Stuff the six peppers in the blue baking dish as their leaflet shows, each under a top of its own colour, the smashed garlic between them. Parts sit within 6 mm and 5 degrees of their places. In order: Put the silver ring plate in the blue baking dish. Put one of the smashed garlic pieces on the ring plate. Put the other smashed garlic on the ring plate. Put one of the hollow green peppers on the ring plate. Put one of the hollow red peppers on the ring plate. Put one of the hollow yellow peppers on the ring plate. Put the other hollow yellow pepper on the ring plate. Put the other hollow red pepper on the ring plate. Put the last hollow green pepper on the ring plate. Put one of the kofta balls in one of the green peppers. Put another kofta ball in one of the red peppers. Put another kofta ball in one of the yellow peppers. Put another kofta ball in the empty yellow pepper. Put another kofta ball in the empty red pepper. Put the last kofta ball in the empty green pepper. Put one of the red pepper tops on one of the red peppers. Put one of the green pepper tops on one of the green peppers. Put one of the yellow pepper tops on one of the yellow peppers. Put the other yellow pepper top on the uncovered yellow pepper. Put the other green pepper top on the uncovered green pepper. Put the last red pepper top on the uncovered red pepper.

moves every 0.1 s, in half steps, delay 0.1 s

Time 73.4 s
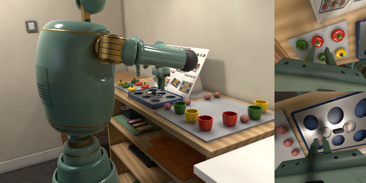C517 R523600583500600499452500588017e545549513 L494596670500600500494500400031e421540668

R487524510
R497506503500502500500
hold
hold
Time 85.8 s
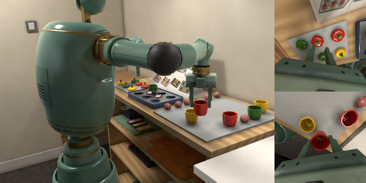C517 R553589488500600500596500472056e513532426 L494596670500600500494500400031e421541668

R446486609499508502500e574492555
R443496609500510503500e579484571
R442500611502510501500e579484586
R445502611503512500500
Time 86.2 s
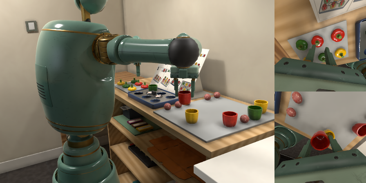C517 R541587512500600499594500465056e529530439 L494596670500600500494500400031e421540668

R445504611502514501500
R442504611502514501500
R442504611502514501500
R443504609502514501500
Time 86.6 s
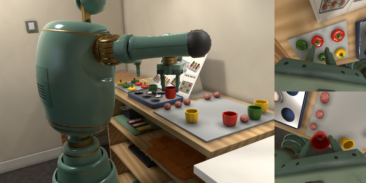C517 R529588537500600499590500456056e545527464 L494596670500600500494500400031e421541668

R443502609503514500500
R445502611503512500500
R445504611502512501500
R443504612502514501500
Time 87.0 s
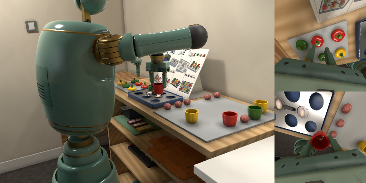C517 R517588561500600499585500447055e550523494 L494596670500600500494500400031e421541668

R443502609503512500500e471502623
R443504609503510500500
R443506612503510500500
R445514611503508500500
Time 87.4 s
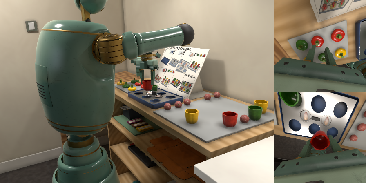C517 R506589583500600499580500440055e544523523 L494596670500600500494500400031e421540668

R444522608
R453530589
R469536558
R485528529
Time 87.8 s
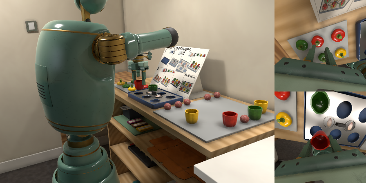C517 R495594605500600499578499438055e531526544 L494596670500600500494500400031e421540668

R495514512
hold
hold
hold
R502508501500512500500
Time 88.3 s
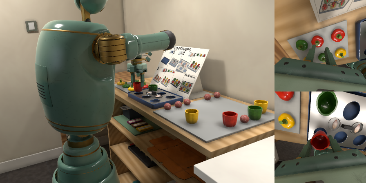C517 R493598609500600500578500438055e528530547 L494596670500600500494500400031e421540668

R502520501500520500500
R500528500500512500500
R500530500
R500526500e500526500
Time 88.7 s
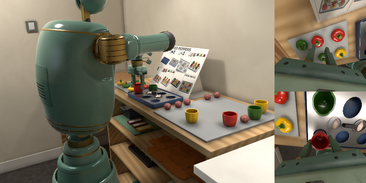C517 R493602609500600500572500431055e527531548 L494596670500600500494500400031e421540668

R498518499
R500508500
hold
R498500499
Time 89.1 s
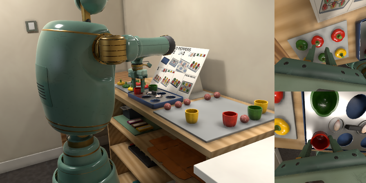C517 R494607609500600500572500431055e527535548 L494596670500600500494500400031e421540668

hold
R498500499500502500515
R498500499500502500514
hold
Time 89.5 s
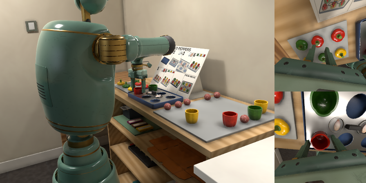C517 R493607609500600500572500430070e527535548 L494596670500600500494500400031e421540668

hold
R500494500
R500470500
R504446493
R518450463500498500500
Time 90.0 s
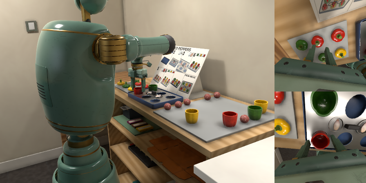C517 R493604609500600500572500430069e528534548 L494596670500600500494500400031e421540668

R534468429
R545484407500496500500
R552494397500494500504
R556498392497494500500
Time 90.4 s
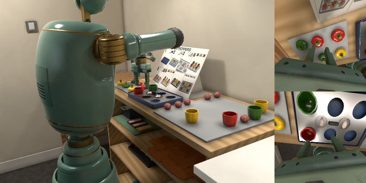C517 R500596596500600501573501432069e537527536 L494596670500600500494500400031e421540668

R554498391497494500500e546502392
R554498391497492500500
R555498389497490500500
R554498391498490499500
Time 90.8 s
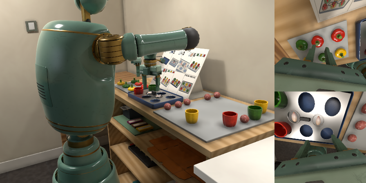C517 R512595573500600501576501436073e548526511 L494596670500600500494500400031e421540668

R554500391498492499500
R554500391497492500500
R556498392497490500504
R554498391497492500500
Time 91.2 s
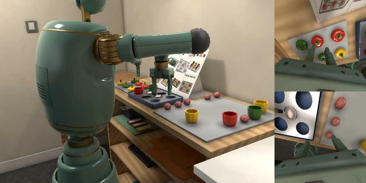C517 R524595549500600501581501441073e549527482 L494596670500600500494500400031e421540668

R554498391498494499497
R556498392498494499500
R553500392497494500500
R553502392
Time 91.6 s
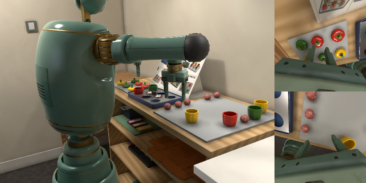C517 R536595525500600501584501446074e539530453 L494596670500600500494500400031e421540668

R550504398
R541510419
R528512443
R515508471
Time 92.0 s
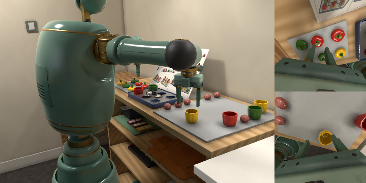C517 R546595506500600501585501447074e525532436 L494596670500600500494500400031e421540668

R505502491500500500500
hold
hold
R497512500498500499500
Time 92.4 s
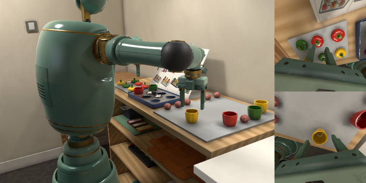C517 R549597500500600501585501447074e523532433 L494596670500600500494500400031e421540668

R497526500
R497534500
R497534500
R497524500
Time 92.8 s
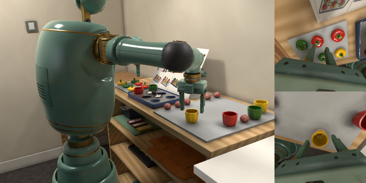C517 R549602500500600500585500447074e524532434 L494596670500600500494500400031e421540668

R500510500500500500479
hold
hold
R498498499
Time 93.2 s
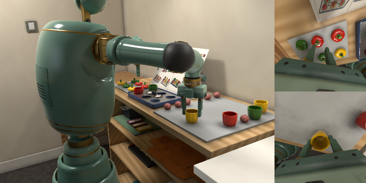C517 R548605500500600500585500447056e525533435 L494596670500600500494500400031e421540668

R498496499
R498482499500500500496
R498468506
R492462538
